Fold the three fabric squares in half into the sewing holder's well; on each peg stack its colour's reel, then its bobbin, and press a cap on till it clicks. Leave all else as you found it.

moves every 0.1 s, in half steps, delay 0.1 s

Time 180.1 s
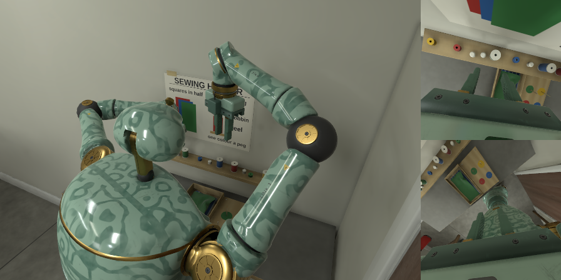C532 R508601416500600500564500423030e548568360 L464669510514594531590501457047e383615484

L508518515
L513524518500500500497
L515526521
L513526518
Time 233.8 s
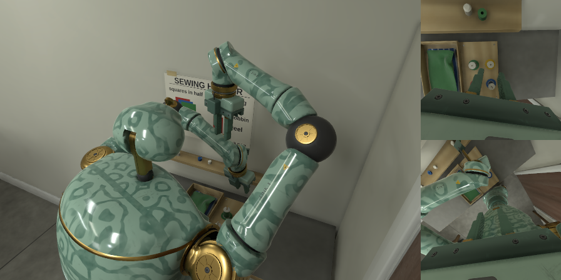C532 R508601417500600500564500423030e548568360 L534682451522594526576500435031e463610475

L531482590502488500500
L529494580500490500500
L525508567500494500500
L520524550502496498500
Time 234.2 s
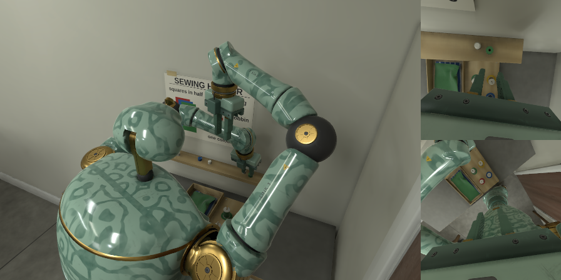C532 R508601417500600500564500423030e548568360 L541678470519594527582500442027e462612477

L514534537502496498500
L510532524
L508526515
L504520511
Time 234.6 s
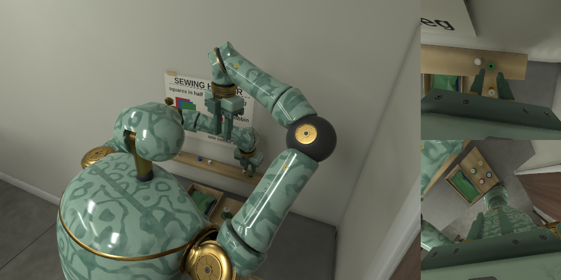C532 R508601417500600500564500423030e548568360 L545684479518594528583500444027e464618476

L503514509
L501508504
hold
hold
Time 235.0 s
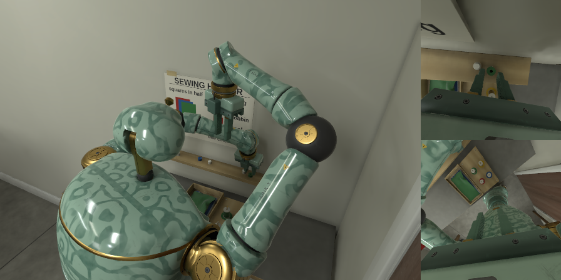C532 R508601417500600500564500423030e548568360 L546687481519594528583500444027e465621476

hold
L500502498
L502506498
L502512500
L502514502
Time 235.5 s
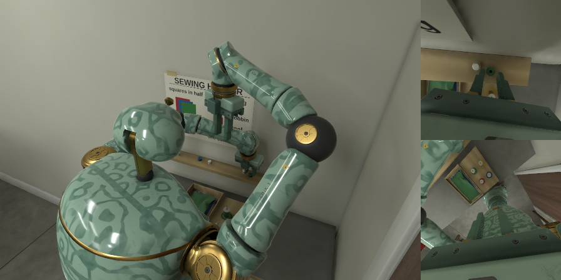C532 R508601417500600500564500423030e548568360 L546688481519594528583500444027e465621476

L501516504
L503514505
L503512505
L502508502
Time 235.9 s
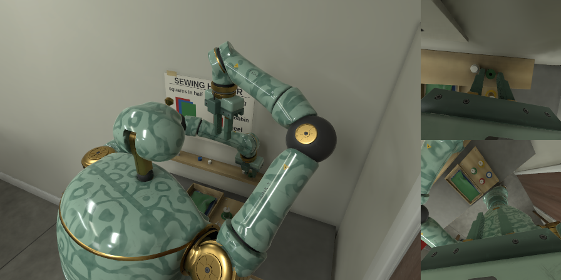C532 R508601417500600500564500423030e548568360 L547692482519594528583500444027e466624476

L500506500
hold
hold
hold
L498498500500500500496
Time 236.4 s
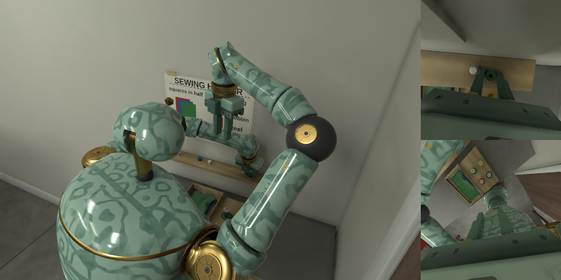C532 R508601417500600500564500423030e548568360 L547693482519594528583500444027e466625476

hold
L500498500500500500496
L500500498500500500496
L500500498500500500496
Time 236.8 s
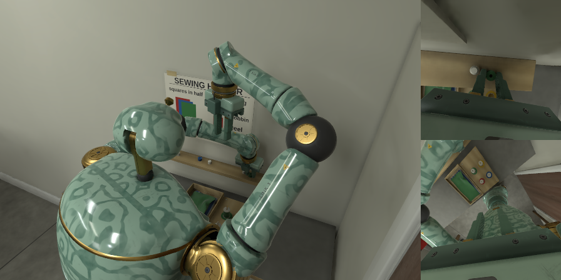C532 R508601417500600500564500423030e548568360 L547693482519594528583500444021e466625476

hold
L498500500500500500496
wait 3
L500490498
L498482498
L497478493
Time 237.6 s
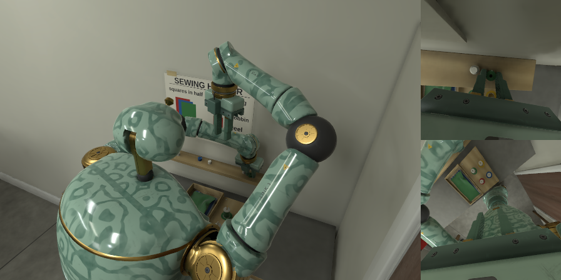C532 R508601417500600500564500423030e548568360 L547692482519594528583500444021e466624476

L492480487
L483482469
L472488451
L455500440500506500500
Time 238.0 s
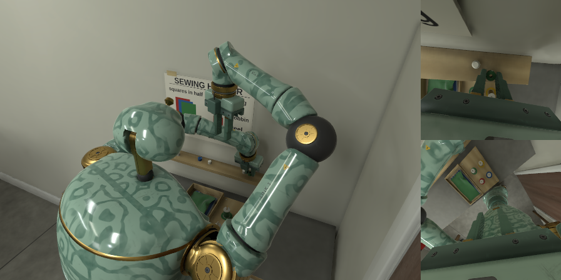C532 R508601417500600500564500423030e548568360 L545688478519594528583500444021e464621477

L440514437500512500500e466482521
L430532448500516502500e461492524
L430546460498518502500
L438558471498516502500
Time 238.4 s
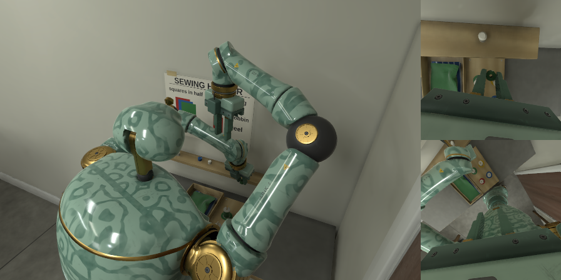C532 R508601417500600500564500423030e548568360 L533691466522594528579500438021e458618480

L449562477500514502500
L465554482500510500500
L476542486500508500500
L484530489
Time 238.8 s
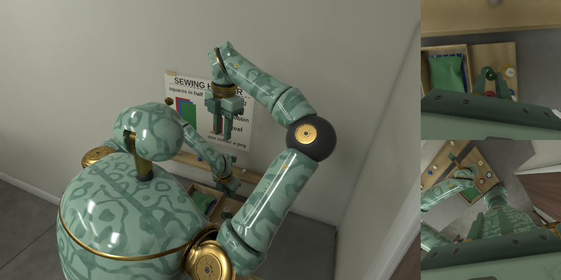C532 R508601417500600500564500423030e548568360 L522703461524594525572500430021e452624484

L489524492500502500500
L493518493500502500500
L497514495
hold
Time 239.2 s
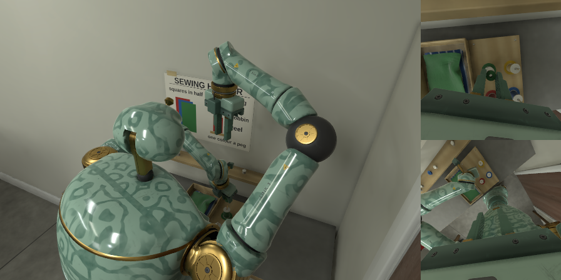C532 R508601417500600500564500423030e548568360 L520709460524594524570500429021e452628485

hold
hold
L498504500
L500512500
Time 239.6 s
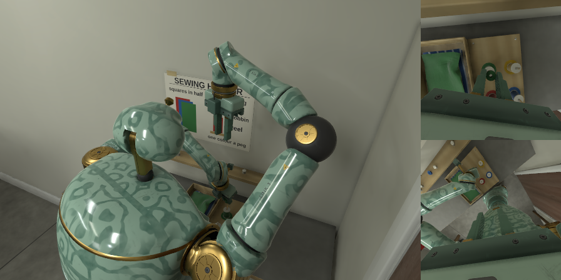C532 R508601417500600500564500423030e548568360 L520710460524594524570500428021e452628485

L500520500
L500524500
L500520500
L498514498
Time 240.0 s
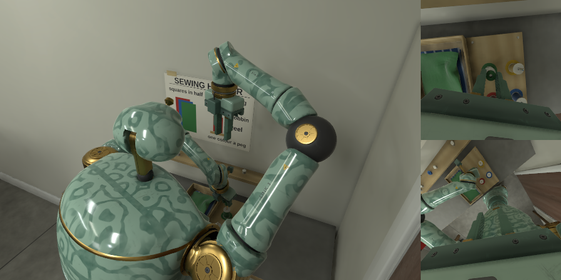C532 R508601417500600500564500423030e548568360 L520715460524594524570500428021e452631484

L498508498
L500508500
L500508500
L500506500
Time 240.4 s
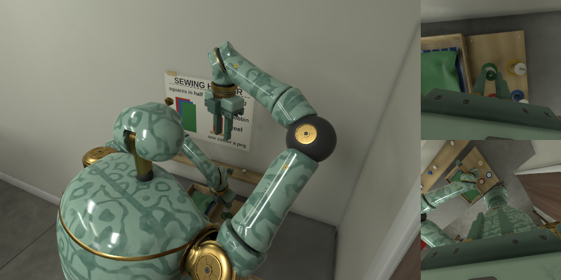C532 R508601417500600500564500423030e548568360 L520717460524594524570500428021e453633484

L498506500
L498506500
hold
L498502500
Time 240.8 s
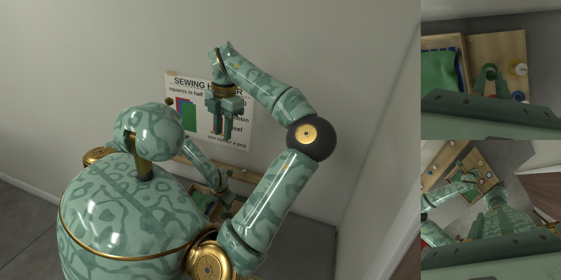C532 R508601417500600500564500423030e548568360 L520718460524594524570500428021e453634484

hold
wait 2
L498500498
L498502498
L498506498
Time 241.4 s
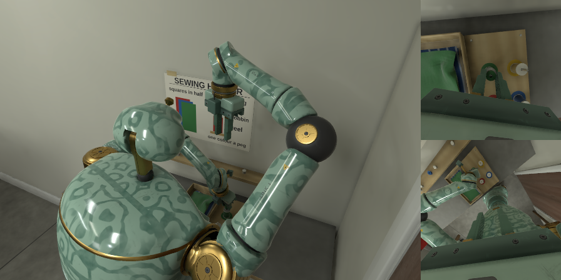C532 R508601417500600500564500423030e548568360 L520719460525594524570500428021e453635484

L498508500
L498510500
L498510500
L500508498
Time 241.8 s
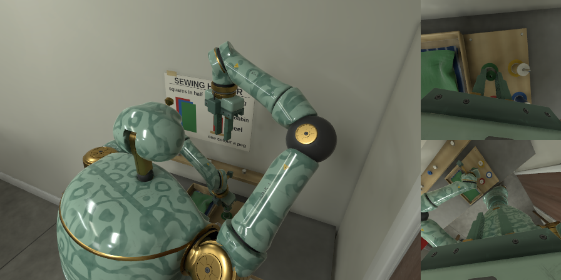C532 R508601417500600500564500423030e548568360 L520721460524594524570500428021e453636484

L500506498
L498504500
L498502500
hold
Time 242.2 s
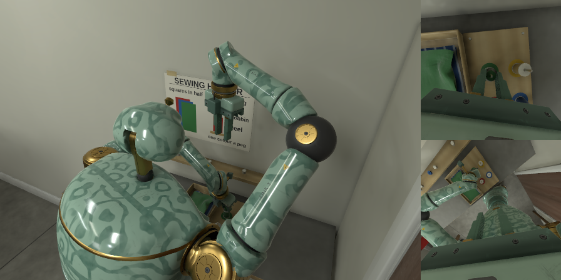C532 R508601417500600500564500423030e548568360 L520722460525594524570500428021e453637483

hold
L500500498502500500513
hold
L500500500
hold
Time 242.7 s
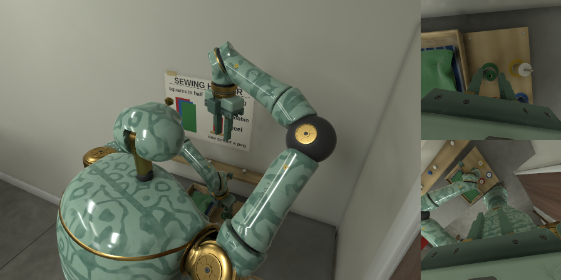C532 R508601417500600500564500423030e548568360 L520722459524594525570501428034e453637483

hold
hold
L500490500
L500482500
L500474500
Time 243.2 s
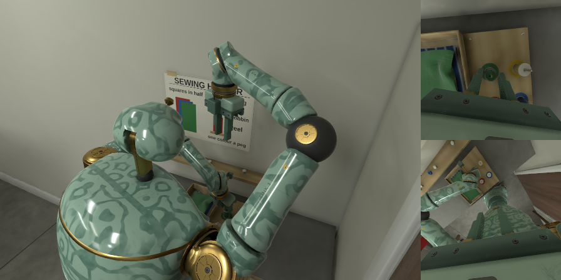C532 R508601417500600500564500423030e548568360 L520721460524594525570501428034e453637483

L498466498
L499456496
L498448498
L487446504498498500500
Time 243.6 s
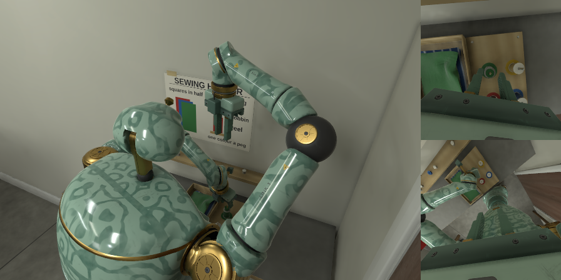C532 R508601417500600500564500423030e548568360 L520713459525594525570501428034e452632484

L475450514
L459454528500496500500e454460519
L443458537500494500500
L430464545500492500500
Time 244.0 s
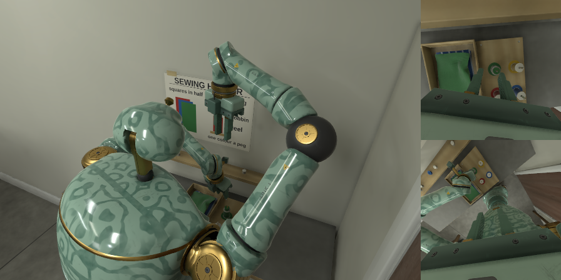C532 R508601417500600500564500423030e548568360 L513703463524594525571500430034e446624487

L420468551500490502500
L413470556500490502500
L413474558500490502500
L415478557500490502500
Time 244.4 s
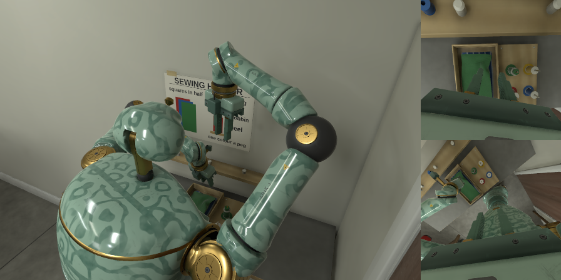C532 R508601417500600500564500423030e548568360 L496696475523594526576500435034e426619492

L420480553500490502500
L425482550500492502500
L429482549500492502500
L429484549502492500500
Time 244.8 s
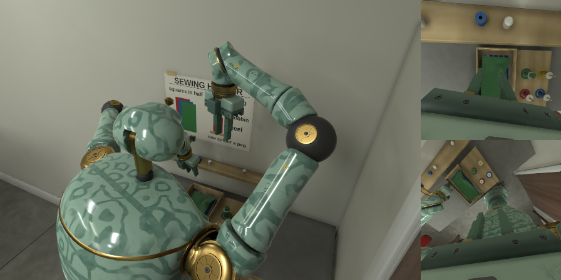C532 R508601417500600500564500423030e548568360 L480691486521594527580500440034e404619491

L429484549502492500500
L427484550500492502500
L427484550500492502500
L427486550500492502500
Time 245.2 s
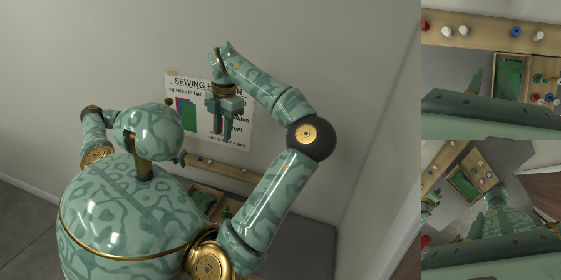C532 R508601417500600500564500423030e548568360 L464688497519594528583500444034e385622486

L426486552500492500500
L428486553500494500500
L430488553502494502500
L432492551502494502500
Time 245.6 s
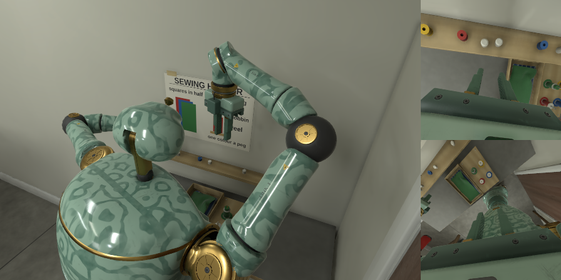C532 R507601417500600500564500423030e548568360 L449685509518594529585499448034e370626477

L434492554500492500500
L438494554500492500500
L440496557500494502500
L446500558500494502500
